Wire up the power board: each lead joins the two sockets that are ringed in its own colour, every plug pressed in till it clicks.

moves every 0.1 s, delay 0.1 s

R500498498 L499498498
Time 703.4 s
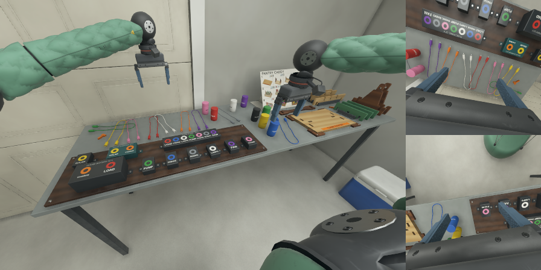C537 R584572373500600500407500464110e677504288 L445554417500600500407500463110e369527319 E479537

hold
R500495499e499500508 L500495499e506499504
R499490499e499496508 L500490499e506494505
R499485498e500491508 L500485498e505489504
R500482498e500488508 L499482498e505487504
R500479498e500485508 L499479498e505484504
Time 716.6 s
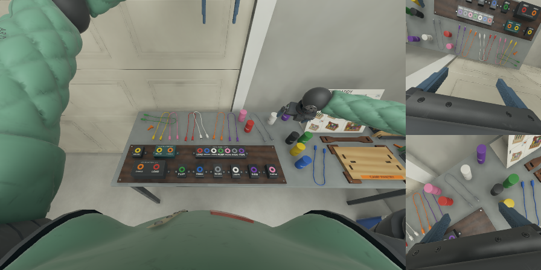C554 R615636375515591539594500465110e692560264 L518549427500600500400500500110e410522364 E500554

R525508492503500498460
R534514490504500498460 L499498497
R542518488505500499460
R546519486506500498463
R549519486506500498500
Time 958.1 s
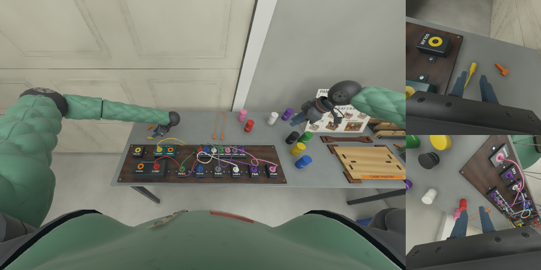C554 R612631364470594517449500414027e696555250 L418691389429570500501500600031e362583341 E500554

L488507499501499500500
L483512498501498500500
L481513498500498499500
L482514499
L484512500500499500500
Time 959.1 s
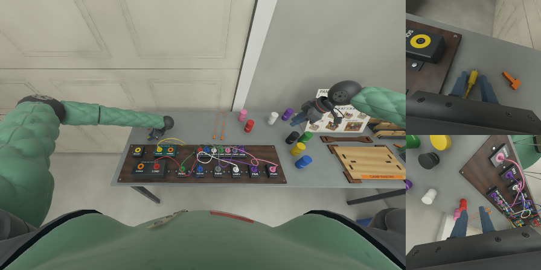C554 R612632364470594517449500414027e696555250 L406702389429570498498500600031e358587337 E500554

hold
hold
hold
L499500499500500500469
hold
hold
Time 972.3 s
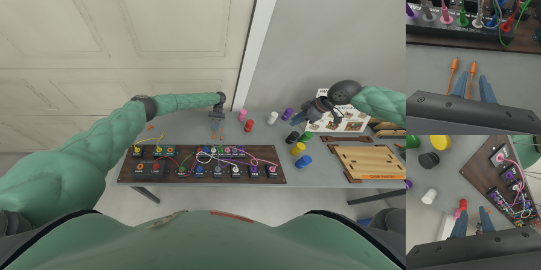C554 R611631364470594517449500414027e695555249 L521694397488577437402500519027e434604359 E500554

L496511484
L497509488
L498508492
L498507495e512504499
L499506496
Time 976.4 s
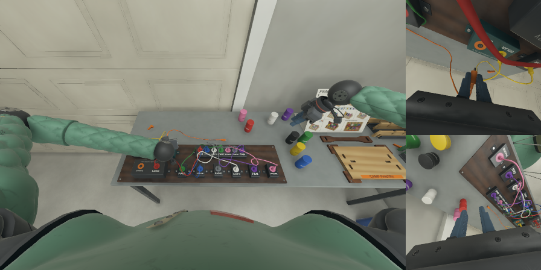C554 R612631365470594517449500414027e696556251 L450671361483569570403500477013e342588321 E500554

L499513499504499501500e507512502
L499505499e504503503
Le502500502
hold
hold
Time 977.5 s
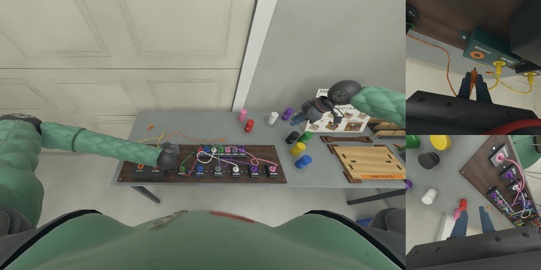C554 R612631365470594517449500414027e696556251 L450678360481564574403500475013e344593321 E500554

L499505499
L499511499
L500515499
L500516499e506506504
L499513499
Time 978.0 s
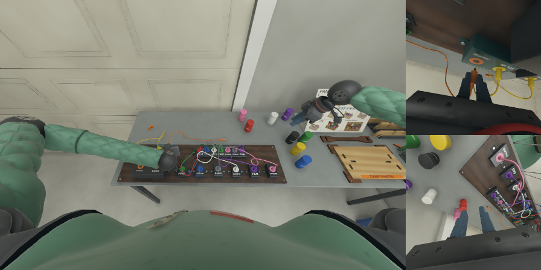C554 R612631365470594517449500414027e696556251 L450683360481564574403500475013e345596321 E500554

L499510499
L499508499
L499508499
L499510499
L499511499
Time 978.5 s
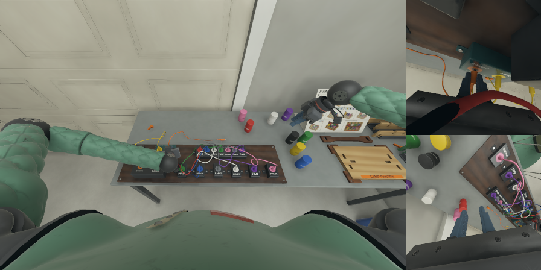C554 R612631365470594517449500414027e696556251 L450688361480563575403500475013e347599322 E500554

L499511499
hold
hold
hold
L499502499e502497504
L499498499
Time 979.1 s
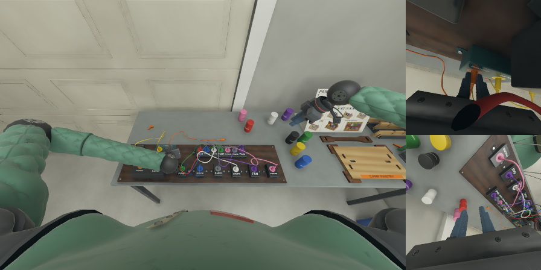C554 R612632365470594517449500414027e696556252 L450689361480563575403500474013e347600322 E500554

L499497499
hold
hold
hold
L499498498
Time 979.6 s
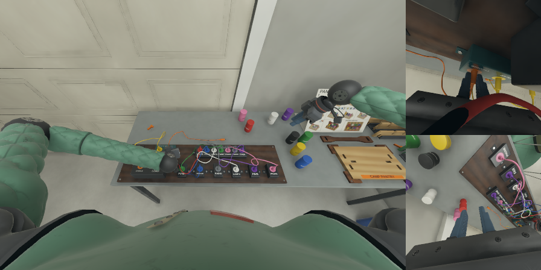C554 R612631365470594517449500414027e696556250 L450688360481565574403500475013e347598321 E500554

hold
hold
hold
L499498498500500500514
hold
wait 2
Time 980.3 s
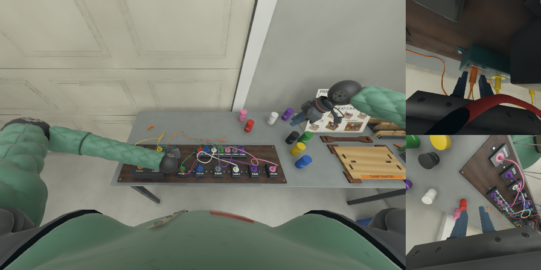C554 R612631365470594517449500414027e696556250 L450688360481565574403500475027e347598321 E500554

hold
L500494498499499500500
L501486495497497499500
L503475491493494498500e500492504
L504469488490491497500e500490506
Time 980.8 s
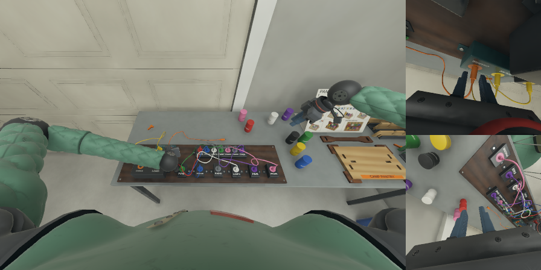C554 R612631365470594517449500414027e696556250 L450683358478568570404500471027e346597321 E500554

L509466491489489495500e505490510
L515467496488488495500e510494514
L521470503487487494500e516495519
L524476507487487493500e519498520
L527479510487487493500e522502520
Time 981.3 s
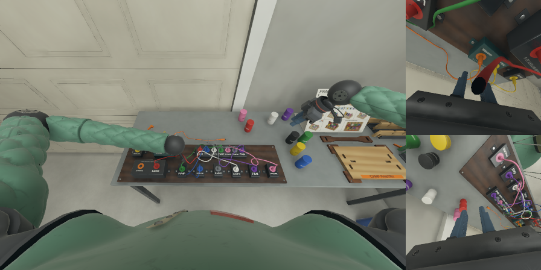C554 R612631365470594517449500414027e696556251 L458669357473583550412500453027e349593326 E500554

L528483511488488493500e523504519
L529486512489487492500e523505518
L531489512489487491500e524508516
L534491512489487490500e526511515
L539489513488485489500e529512516
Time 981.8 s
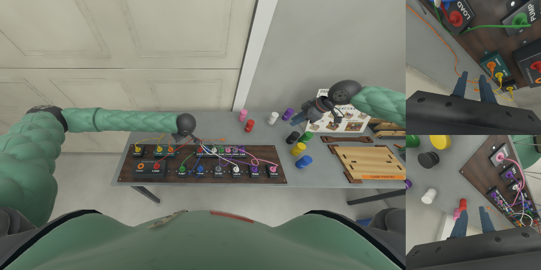C554 R612631364471594517449500414027e697555250 L472664363479594528423501436027e360595334 E500554

L544486513486482490500e533513518
L503498498500500500500e500500500 B500500500
L498496496501501504500
hold
hold
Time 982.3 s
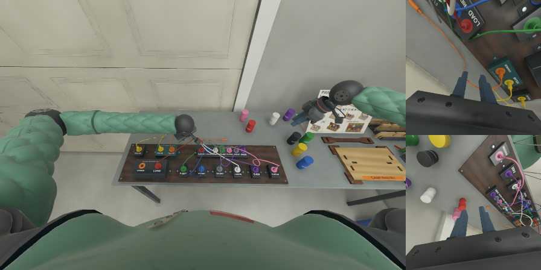C554 R614631364471594517449500414027e697555249 L478666366491594533420513441027e360598332 E500554

hold
hold
L502494498
L502495497
hold
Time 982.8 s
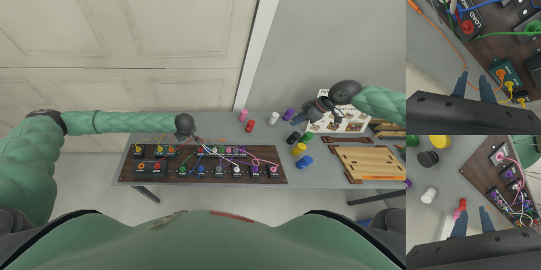C554 R613631364471594517449500414027e697555250 L477667366491595531421512440027e359598331 E500554

L503495498
hold
L502496499
L501496499
L501496498
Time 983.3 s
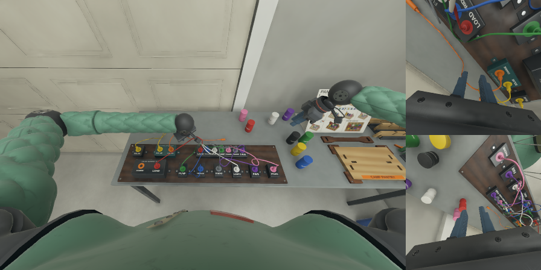C554 R612631364470594517449500414027e697555250 L476667366491595530421511439027e358598331 E500554

L501496498
hold
L502496498
L500498494495497503500
L498501489494499503500
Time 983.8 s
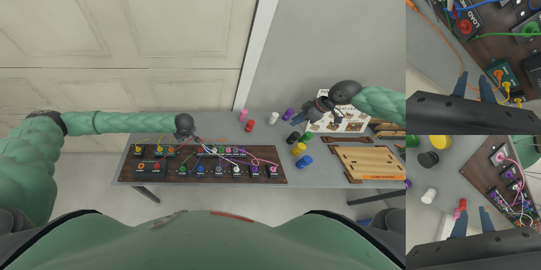C554 R612631364470594517449500414027e696555250 L475668365490595529422510438027e358598331 E500554

L497504485494501504500
L495506483494503504500
L493508481495505503500
L491509481496507502500
L491509481496508502500e496499497
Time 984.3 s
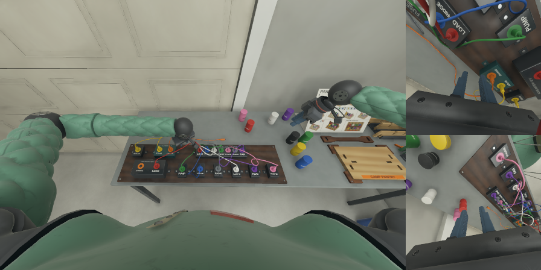C554 R612631364470594517449500414027e695555250 L472672357488596524416503446027e355599328 E500554

L491509482497508501500e496498497
L493509482497508501500e496499497
L493509482498508501500e497501496
L493509482498508501500e497501496
L493509482498508501500
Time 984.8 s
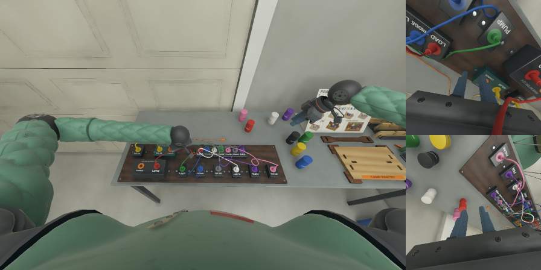C554 R612631364470594517449500414027e696556250 L469677348488597521409498459027e352599326 E500554

L494507485498507501500
L495504488499505501500
L497502493499503501500
hold
R499498499
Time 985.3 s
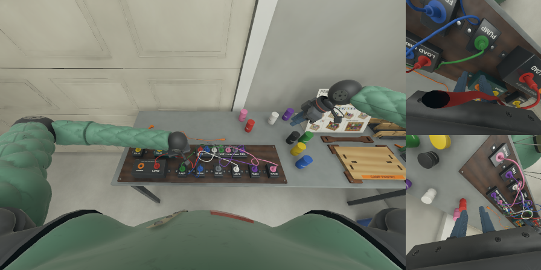C554 R612631365470594517449500414027e696556251 L467680344488597520406496467027e351599325 E500554

L499499499
hold
hold
hold
L498499498
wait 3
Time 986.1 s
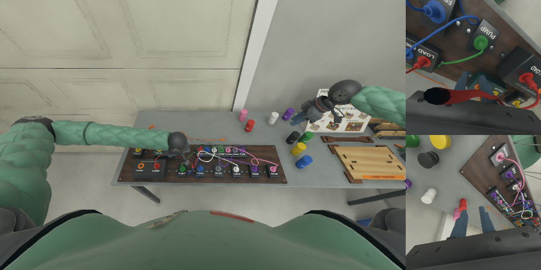C554 R612631365470594517449500414027e696556250 L467680344488597520406496466027e350599324 E500554

L500493498
L501487497501500499500
L501481495501500498500
L501478494501501498500e498490503
L502475494501501498500
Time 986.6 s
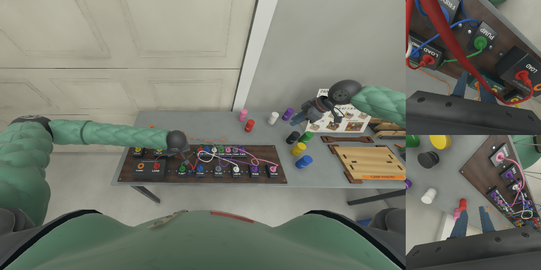C554 R612631365470594517449500414027e696556250 L467674342490597520406497467027e349598324 E500554

L502477494500500498500
L501481494500500498500
L500486496
hold
L499497499
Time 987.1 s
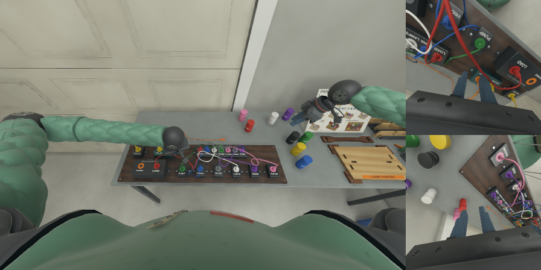C554 R612631365470594517449500414027e696556251 L469665340493597521406500467027e348594324 E500554

hold
hold
L502494501499498499500
L505488504497496499500
L510481508495493498500e510494513
L515477511493490497500e513494516
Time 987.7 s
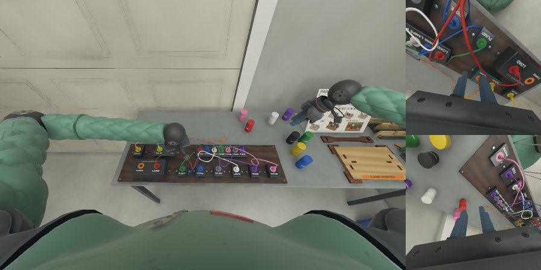C554 R612631365470594517449500414027e696556251 L470662342493598518407500464027e349594325 E500554

L520473515491488495500e516494517
L523473518490487494500e516496517
L524475520490486494500e518498517
L526480520490486494500e521502517
L528485522491486493500
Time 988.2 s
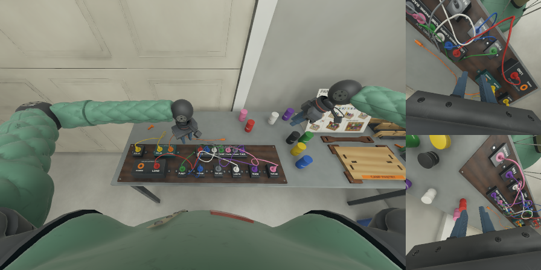C554 R612631364470594517449500414027e696556250 L482649351500600500418500443027e356591333 E500554

L530490523491486492500
L531495524492486491500
L532498525492486491500
L532499525493486491500
L532500525493486491500e523514509
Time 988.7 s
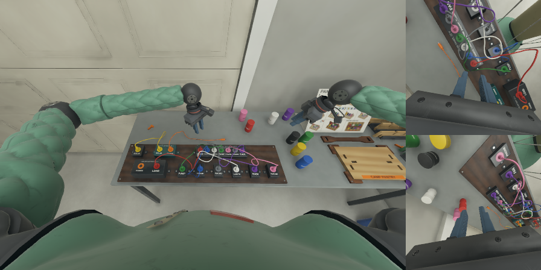C554 R612631364470594517449500414027e695555250 L498646364516598486435500424027e366596339 E500554

L530505523494486490500
L527509522495486490500
L524517519495486489500
L521523517495486489500
L518530514496486489500
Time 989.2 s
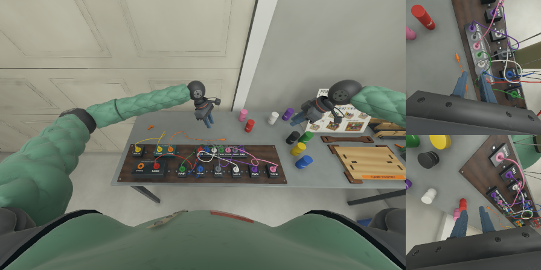C554 R611631364470594517449500414027e695555250 L513651376537591482456500410027e374605340 E500554

L517534513497485489500
L515537512497485489500e508532484
L515538511498486488500e508532483
L514539510499486488500e508533481
L512541508499486489500
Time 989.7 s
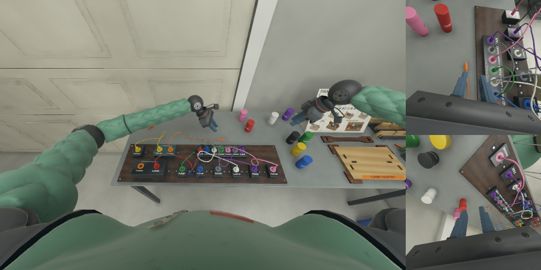C554 R611631364470594517449500414027e695555250 L522670383558581488480500402027e378621332 E500554

L508541505499488490500
L504537502500491492500
L500528500501494495500
L499519499501496496500
L499508499
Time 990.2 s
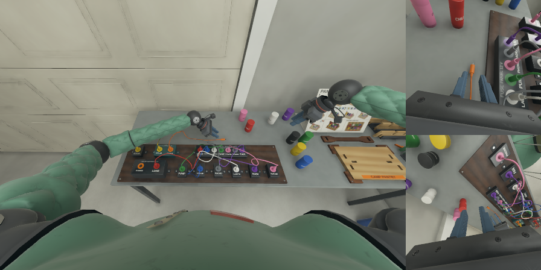C554 R611631364470594517449500414027e695555250 L526689386570571499498500400027e380637320 E500554

L499502499
L499498500
L499499499500499500500
hold
hold
